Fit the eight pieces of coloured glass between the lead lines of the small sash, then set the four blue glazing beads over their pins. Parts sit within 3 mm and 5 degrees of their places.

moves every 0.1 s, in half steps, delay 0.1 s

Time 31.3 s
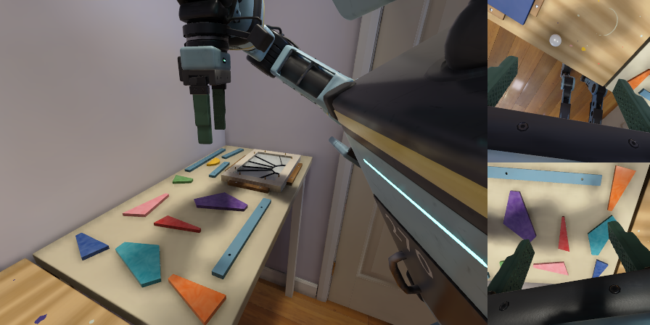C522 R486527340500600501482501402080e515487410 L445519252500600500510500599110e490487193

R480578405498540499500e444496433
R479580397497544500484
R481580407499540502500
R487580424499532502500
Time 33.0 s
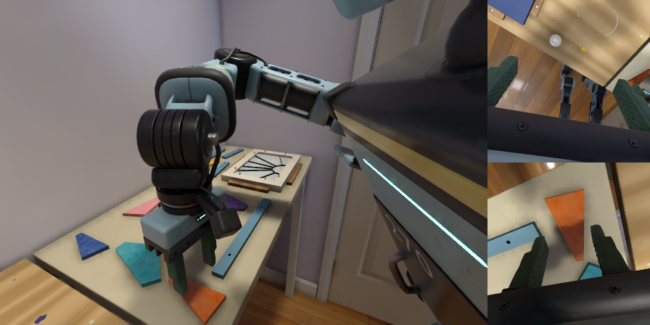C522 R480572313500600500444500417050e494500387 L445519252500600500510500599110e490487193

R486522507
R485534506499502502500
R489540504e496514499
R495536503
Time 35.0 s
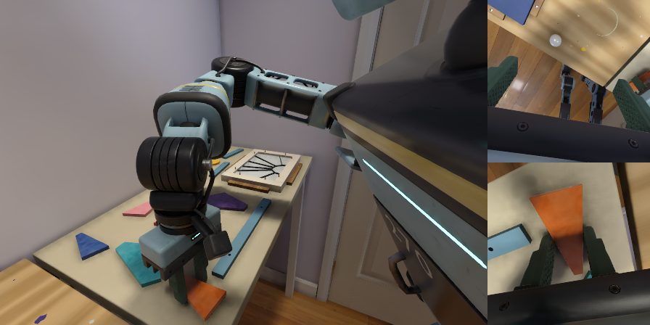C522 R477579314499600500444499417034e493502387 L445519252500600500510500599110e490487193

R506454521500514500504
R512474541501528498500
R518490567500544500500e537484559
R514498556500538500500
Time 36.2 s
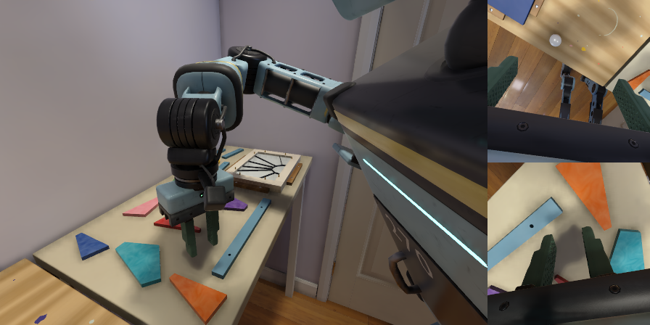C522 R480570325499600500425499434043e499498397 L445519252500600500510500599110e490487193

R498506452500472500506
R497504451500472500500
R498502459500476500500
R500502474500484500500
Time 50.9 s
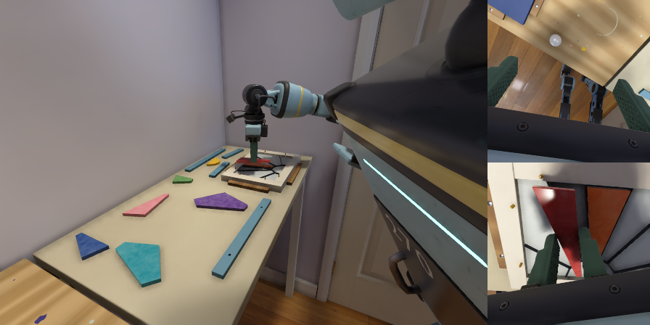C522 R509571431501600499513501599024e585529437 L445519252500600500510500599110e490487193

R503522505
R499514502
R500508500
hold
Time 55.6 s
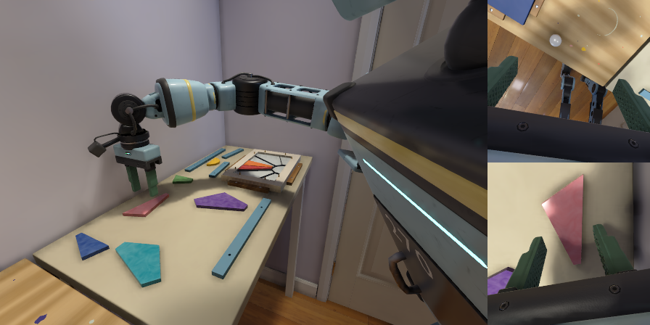C522 R434572378500600499410501544055e504513409 L445519252500600500510500599110e490487193

R508534512
R506540508
R503538505
R500526503
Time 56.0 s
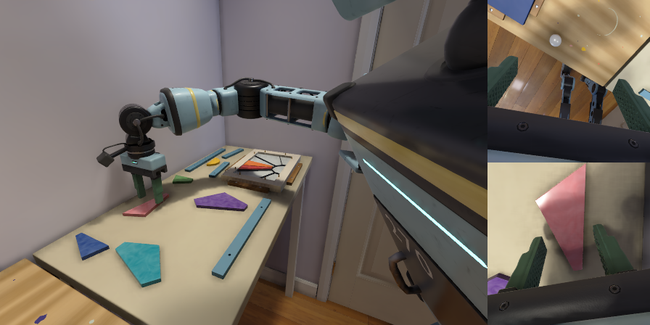C522 R435580380500600500410500544055e505517411 L445519252500600500510500599110e490487193

R502514501
R501506498
R500502500
hold
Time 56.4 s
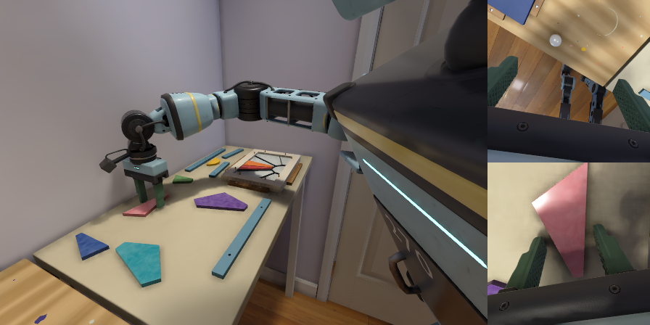C522 R435582380500600500410500544055e505518411 L445519252500600500510500599110e490487193

R500500500500500500480
hold
hold
hold
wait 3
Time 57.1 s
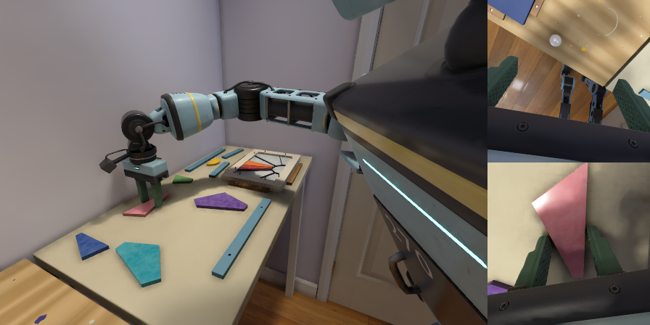C522 R435582380500600500410500544038e505518411 L445519252500600500510500599110e490487193

hold
hold
R500500500500500500495
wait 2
R500488500
R499472502
R499454502
R503444503500502500500
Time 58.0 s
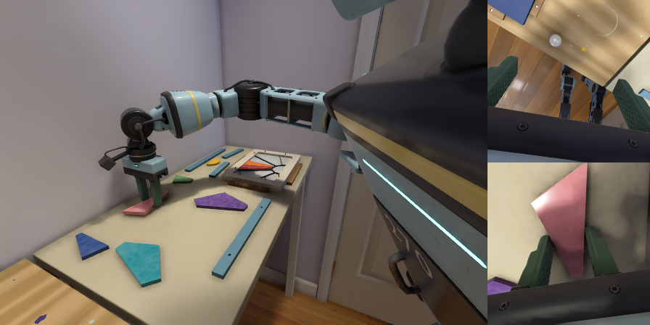C522 R435578381500600500410500544038e505516411 L445519252500600500510500599110e490487193

R515452513500512500500
R534472528500522500500
R555488546500536500500
R574496561498548499500e574492561
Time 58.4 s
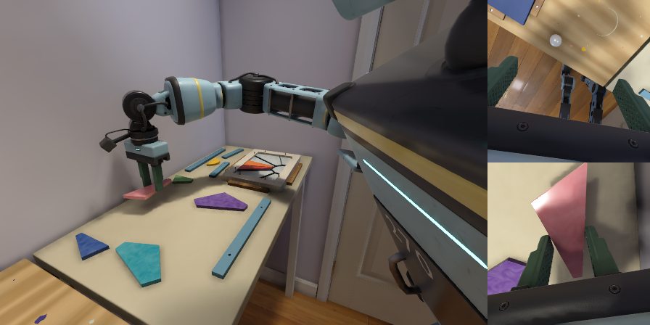C522 R440570385500600500416500554038e513513418 L445519252500600500510500599110e490487193

R588498573498558499500
R594498578500562500500
R596500579500562500500
R594500578498564499500
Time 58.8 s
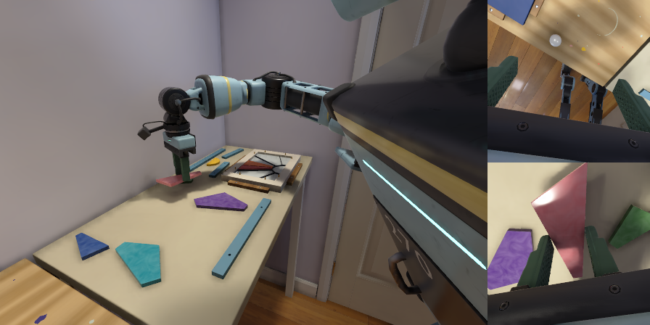C522 R459570400499600500447500585038e534514431 L445519252500600500510500599110e490487193

R596500579500564497500
R596498579501564498500
R596498579501564498500
R594500578501562498500
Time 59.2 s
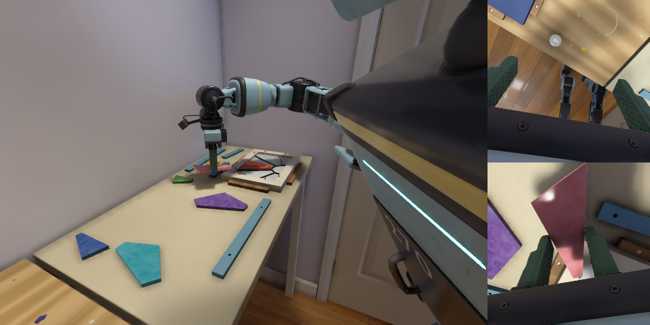C522 R480570417499600500493500600038e558520438 L445519252500600500510500599110e490487193

R594500578498562499500
R596500579500564500500
R594500578501562498500
R589500574501560498500e580534485
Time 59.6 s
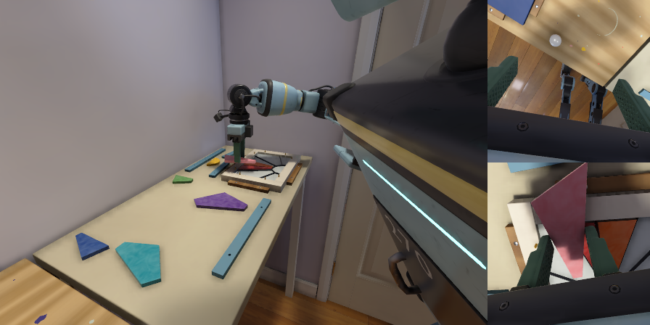C522 R501570434499600500540500592038e580526438 L445519252500600500510500599110e490487193

R575500563500550497500
R557504550500538500500
R537514531501524498500
R520520517501512498500
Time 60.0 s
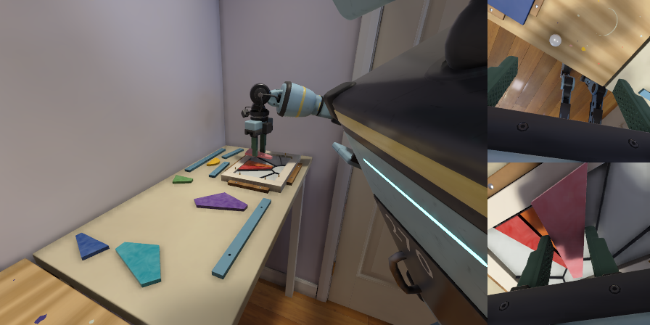C522 R516571447500600500568500573038e591531435 L445519252500600500510500599110e490487193

R508520506500504500500
R502516501
R498508499500500500500
hold
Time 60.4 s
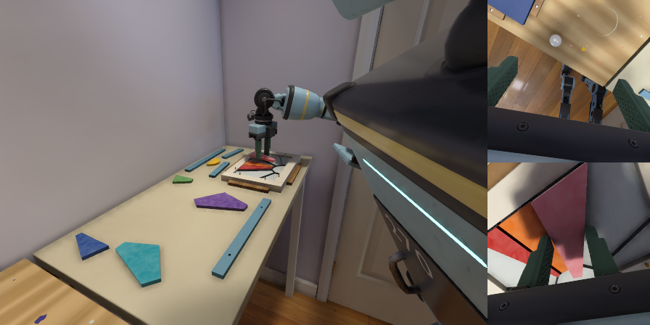C522 R518575448500600500571500571038e592532435 L445519252500600500510500599110e490487193

hold
R500500500
R500502500
R500508500
R500516497
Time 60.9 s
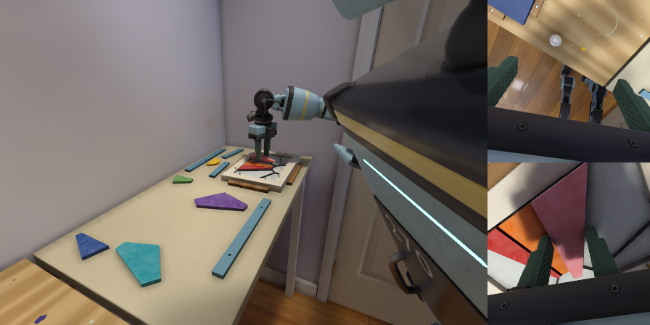C522 R517575448501600500571500571038e592532435 L445519252500600500510500599110e490487193

R500514497
R500508500
hold
hold
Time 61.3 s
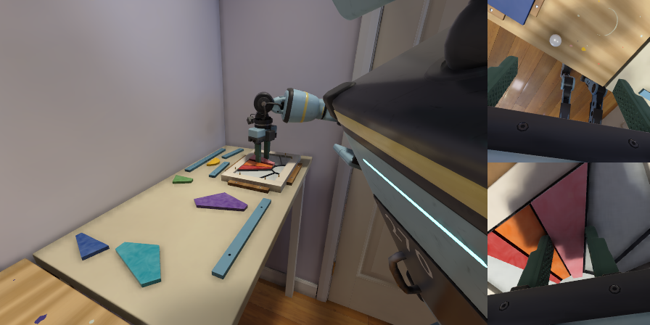C522 R517578448501600500571500571038e593532435 L445519252500600500510500599110e490487193

R500500500
hold
R500500500502500501510
R500500500502500501508
R500500500500500500500
hold
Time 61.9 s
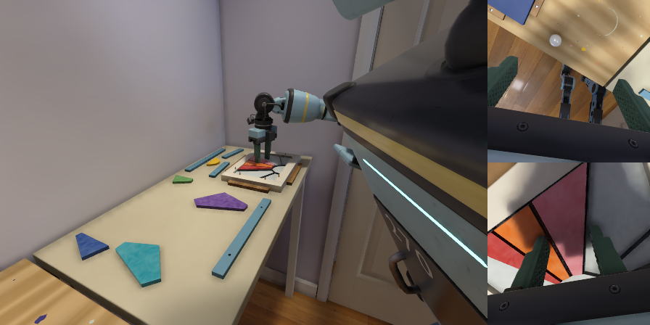C522 R517578448500600500571500571046e593532435 L445519252500600500510500599110e490487193

hold
hold
R500490500
R500478500e497506500
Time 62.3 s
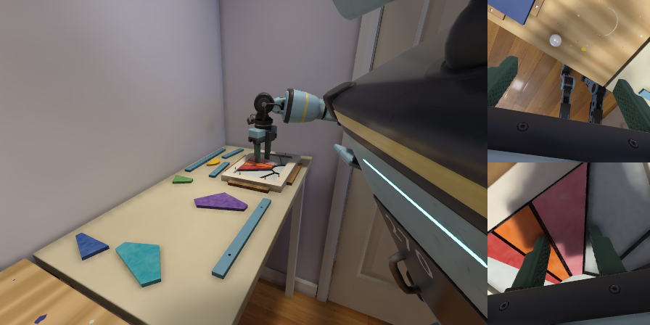C522 R517577448500600500571500571046e593531435 L445519252500600500510500599110e490487193

R497470500
R494470501500504500500
R482480506500514500500
R464492512500524500500
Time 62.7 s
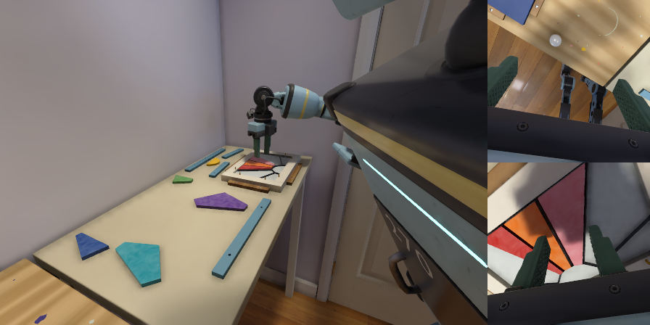C522 R516571448500600500574500567046e590531435 L445519252500600500510500599110e490487193

R441498521500540500500
R422500529500556500500
R409500531500564500500
R405500533500568500497
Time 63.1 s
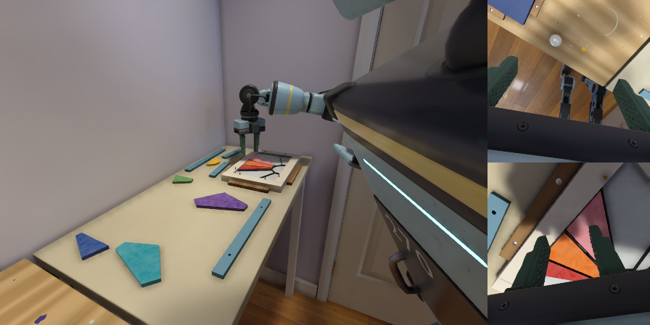C522 R500571454501600500594500535046e575525439 L445519252500600500510500599110e490487193

R402502533500570500500
R404502535502568501500
R412502531502562501500e404472488 Le499500502
R426502527502552501500
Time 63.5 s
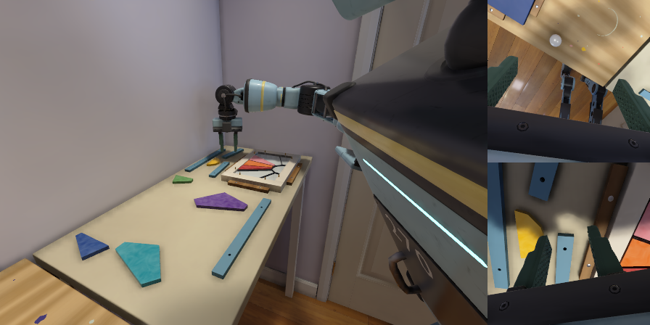C522 R480572461501600499599499485043e553519438 L445519252500600500510500599110e490487193

R447500521502538501500
R470504511500522500500
R488500505500510500500
R497500503
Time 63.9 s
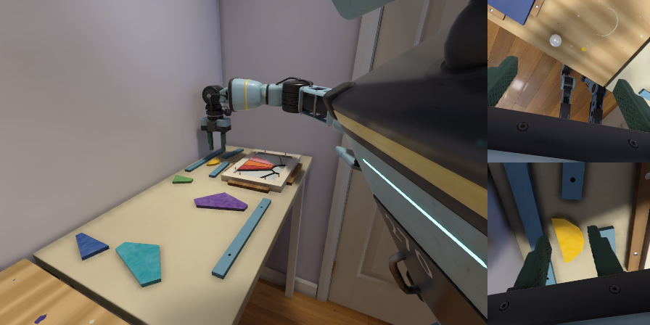C522 R472572464501600499594499466043e543517435 L445519252500600500510500599110e490487193

R500500500502500501500
hold
hold
R496510489
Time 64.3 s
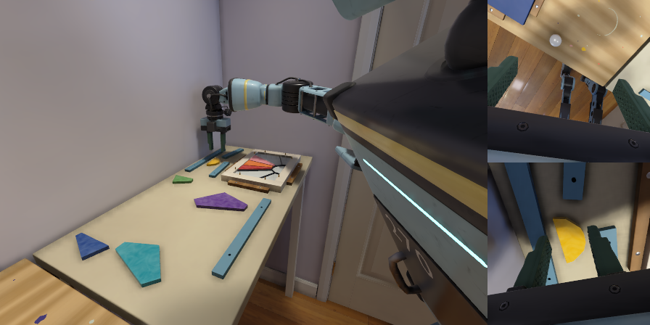C522 R472572464500600500594499466043e543517435 L445519252500600500510500599110e490487193

R492522478
R492534478
R496540486
R498536496
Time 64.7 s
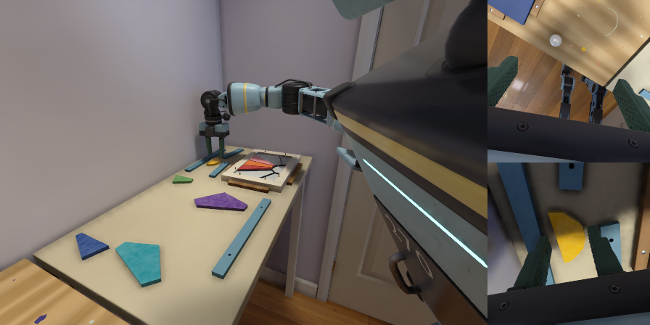C522 R470578460501600500594499466043e543519435 L445519252500600500510500599110e490487193

R500526500
R500514500
R500506500
R500502500
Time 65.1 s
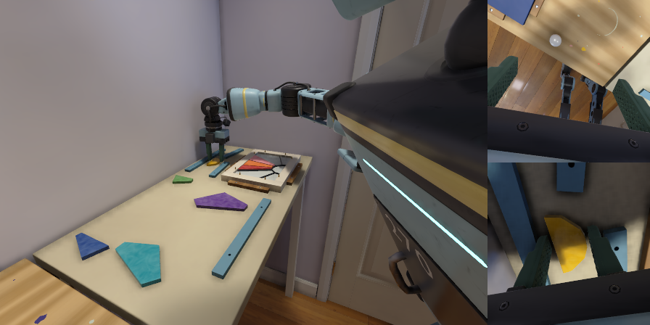C522 R470582460501600500594499466043e543520435 L445519252500600500510500599110e490487193

hold
R500500500500498500489
R500500500
hold
hold
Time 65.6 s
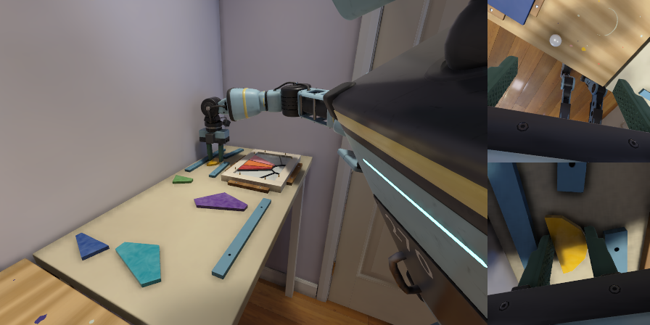C522 R470582460501600500594499467036e543520435 L445519252500600500510500599110e490487193

hold
R500500500500500500494
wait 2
R500488500
R500472500
R500452500
R501442498500496500500
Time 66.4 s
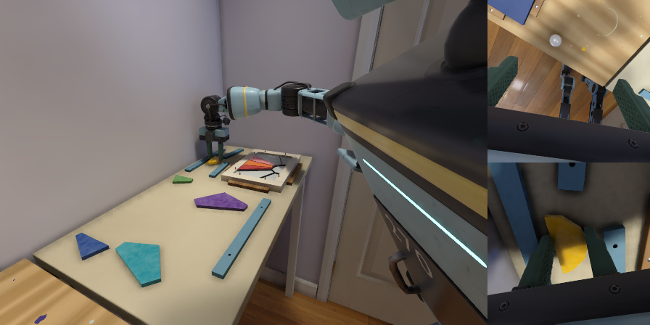C522 R470578460501600500594499467036e543518435 L445519252500600500510500599110e490487193

R509454495500484500500
R519474490500472500500
R533490486500456500500
R541496479500442500500
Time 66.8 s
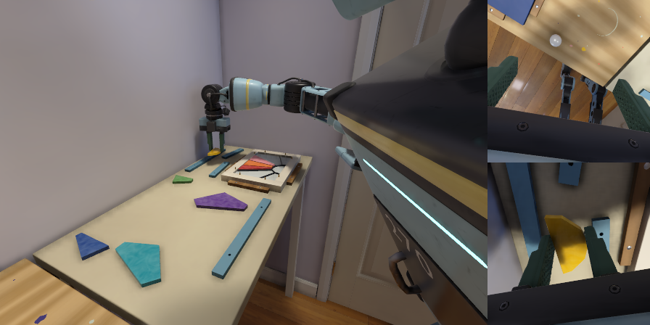C522 R473570458500600500598500482036e548518437 L445519252500600500510500599110e490487193

R546500476500432500500
R547500474500428500500
R547500474498428499500
R549500476498428499500
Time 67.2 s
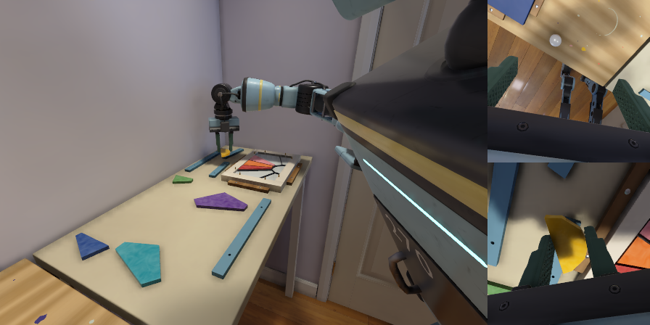C522 R483570453500600500595500533036e560521439 L445519252500600500510500599110e490487193

R549500476500428500500
R550500474500428500500
R550500474500428500500
R547500474500428500500e548518495
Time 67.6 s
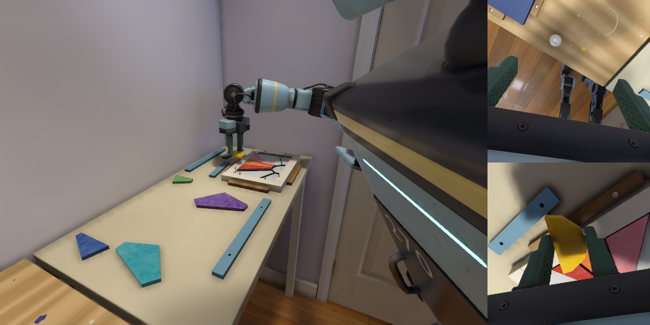C522 R494570448500600500564500577036e572524439 L445519252500600500510500599110e490487193

R547500474498428499500e545522496 Le497504500
R549498476498428499500e544522494
R547498474500428500500e545518493
R550502474500428500500e545522490
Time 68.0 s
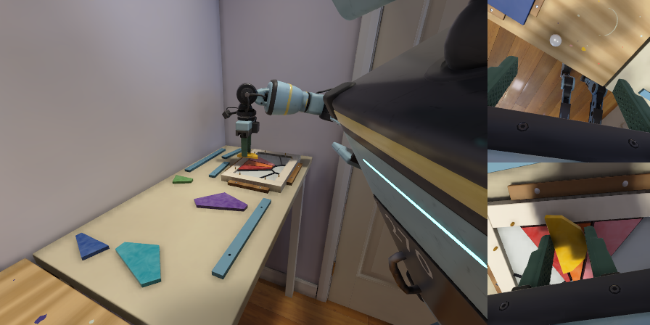C522 R504570442499600500515500599036e582528438 L445519252500600500510500599110e490487193

R549500476498428499500
R549500476498428499500
R549500476500428500500
R549498476500428500500
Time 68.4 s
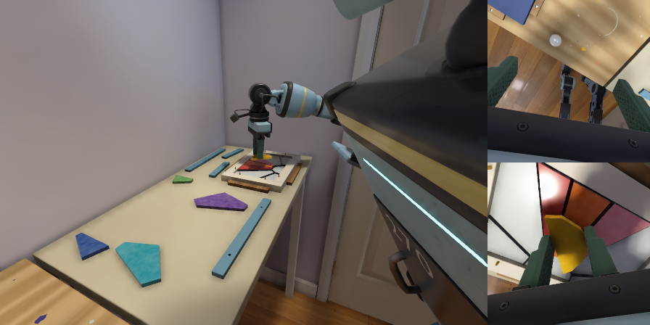C522 R515570436500600499462501592036e592532435 L445519252500600500510500599110e490487193

R549500476501428498500e547496484
R546500476501430498500e547488484
R541500479498440499500e543478486
R532502483498452499500 Le502498501
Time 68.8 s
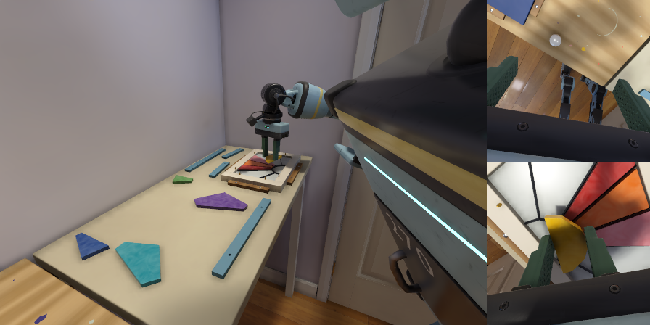C522 R525570431500600500420500560036e602530431 L445520252500600500510500599110e489488193

R520510488500468500500
R511520493500482500500
R505524497
R501518498
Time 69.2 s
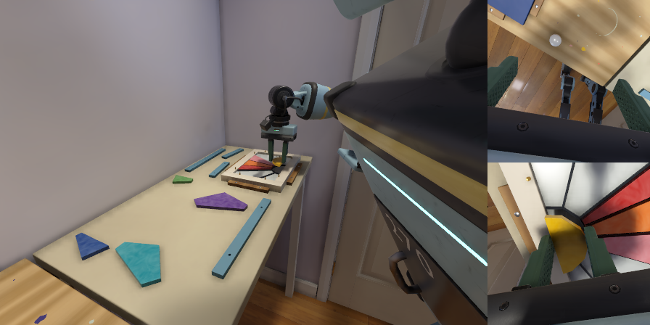C522 R529573429500600499409501543036e606529430 L445519252500600500510500599110e490487193

R500510500500500500500
hold
hold
hold
R500504503
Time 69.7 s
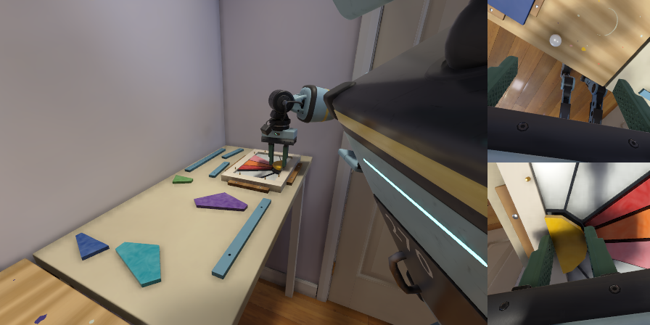C522 R529575429500600499409501542036e606529429 L445519252500600500510500599110e490487193

R499508504
R500512503
R500512500
R500510500
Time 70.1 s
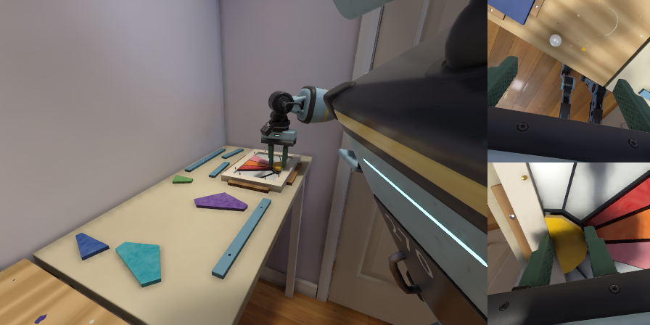C522 R529577429500600499409501542036e606529429 L445519252500600500510500599110e490487193

R500508500
hold
hold
hold
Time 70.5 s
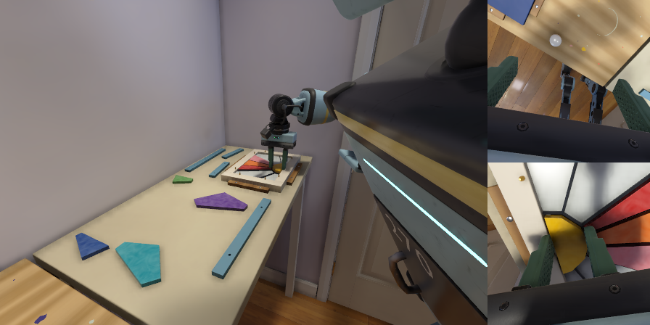C522 R529578429501600499409501542036e606529429 L445519252500600500510500599110e490487193

R500500500500500500510
R500500500500500500507
hold
hold
hold
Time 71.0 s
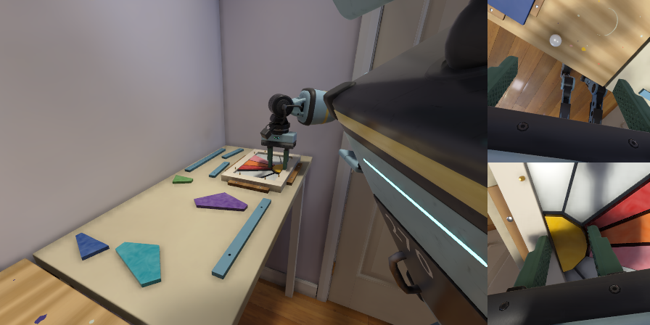C522 R529578429501600499409501542043e606529429 L445519252500600500510500599110e490487193

hold
R500490500e500506500
R500478500e497510500
R498470499
R494470498500500500510
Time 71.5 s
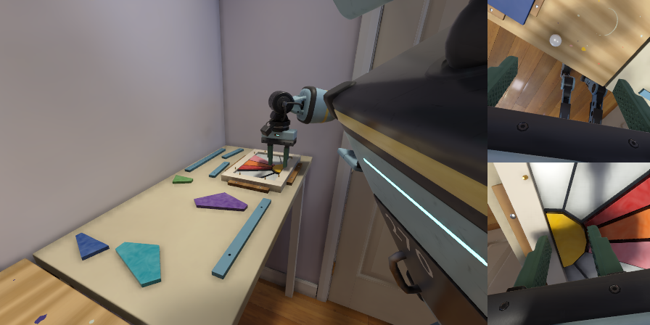C522 R529574429500600499409501542043e606530429 L445519252500600500510500599110e490486193

R478480495500496500500
R458492491500492500515
R431498487500488500500
R407500480500484500510
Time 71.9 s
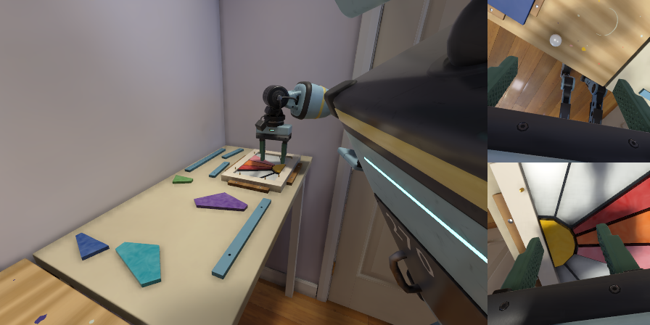C522 R520571428500600499407501537062e596527434 L445519252500600500510500599110e490486193

R390502476500482500500
R381500474500480500509
R378500475500478500500
R380500476500478500500
